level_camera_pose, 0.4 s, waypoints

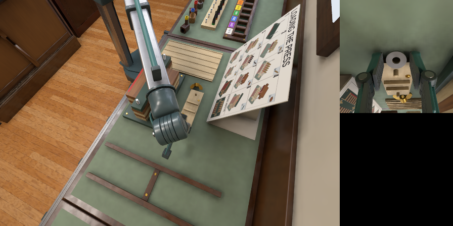R 24 561 223, 17 91 38, -92 0 39, 36. Base. Camera 580, -4 89 45, 100 4 0
R506640306517591538408500539036 B500500500

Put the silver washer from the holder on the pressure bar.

R506640306516591537408500539000
